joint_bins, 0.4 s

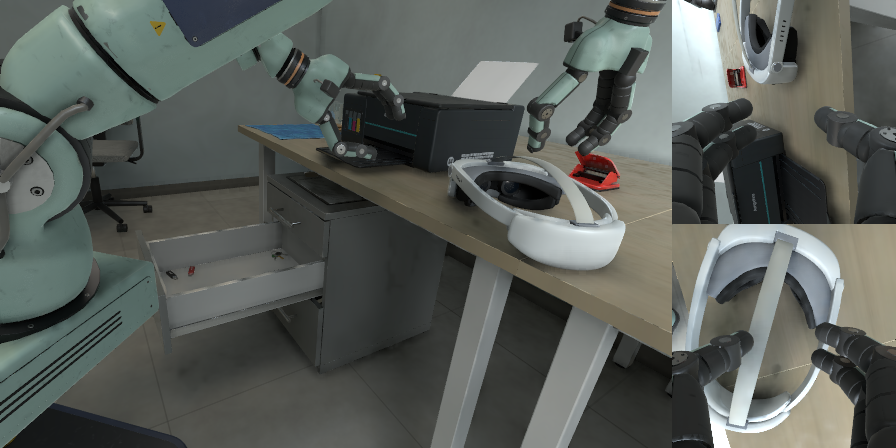R joints 48 35 -19 39 -12 105 -33, 479 -802 590, 31 10 -94, 45 -89 6, 62, tips 0 -43 176, 15 41 178, -15 41 178. L joints -51 59 11 80 78 -12 -84, 511 -504 568, 41 -76 -50, -32 40 -86, 62, tips 0 43 177, 15 -41 178, -15 -41 178. Torso joints 295. Camera -209 -575 673, 91 18 -38, 22 -97 7

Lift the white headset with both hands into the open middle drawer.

129 138 119 109 127 121 155 105 128 128 128 128 128 128 128 128 128 98 147 124 107 149 106 112 104 128 128 128 128 128 128 128 128 128 128
